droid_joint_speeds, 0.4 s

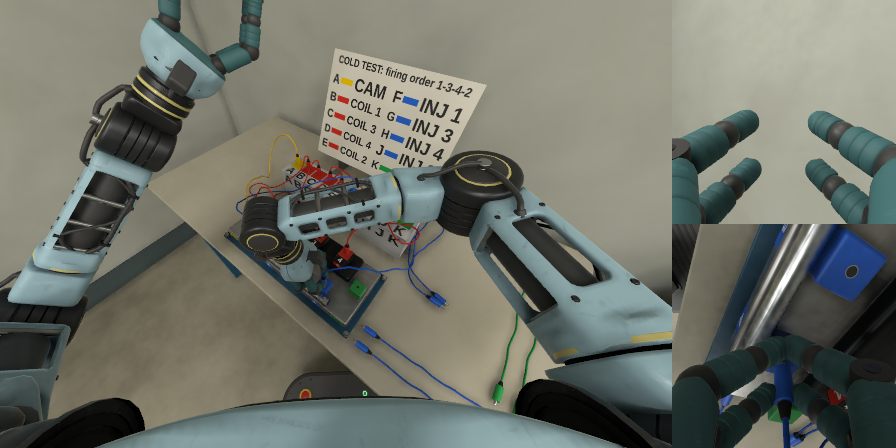R joints 88 -2 -100 94 87 -97 107, 348 37 912, 2 -29 -96, 98 -19 8, 0, tips 18 -4 129, 19 5 130, -19 11 130, -19 -11 131. L joints 42 46 -25 120 -6 6 93, 505 104 1362, 44 -67 60, 16 -60 -78, 30, tips 19 23 131, 19 -24 131, -19 -24 131, -19 23 131. Torso joints 704. Base. Head -2 52. Camera 128 -1 1397, 61 -2 -79, -4 -100 0

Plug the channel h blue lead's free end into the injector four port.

[-0.04, -0.01, -0.03, -0.04, -0.04, 0.03, -0.02, 1.00, 0.000, 0.000, 0.000, 0.000, 0.000, 0.000, 0.000, 0.000, 0.000, 0.000, 0.000, 0.000, 0.00, 0.00, 0.00, -0.01, 0.00, 0.01, 0.00, 0.73, 0.000, 0.000, 0.000, 0.000, 0.000, 0.000, 0.000, 0.000, 0.000, 0.000, 0.000, 0.000, -0.001, 0.000, 0.000, 0.000, 0.00, 0.00]
